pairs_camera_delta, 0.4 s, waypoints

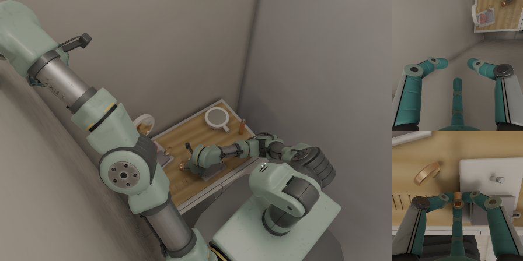R -4 175 1304, -14 32 94, 99 -1 15, 17, tips 0 -16 146, 14 9 146, -14 8 147. L -314 -129 659, -12 9 99, 84 54 5, 40, tips 0 28 147, 24 -14 146, -24 -14 147. Base. Camera 1265, -2 -52 -86

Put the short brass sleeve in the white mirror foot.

R: position x=+25 y=-57 z=+3 rotation rx=-8.0 ry=+17.2 rz=+38.7 grip=-15 thumb thumb_x=+0 thumb_y=+8 thumb_z=-4 index index_x=-10 index_y=-7 index_z=-5 middle middle_x=+11 middle_y=-6 middle_z=-6 | L: position x=+0 y=+0 z=+0 rotation rx=+0.0 ry=+0.0 rz=+0.0 grip=+1 index index_x=+0 index_y=+0 index_z=+0 middle middle_x=+0 middle_y=+0 middle_z=+0 | base forward=+0 left=+0 turn_left=+0.0
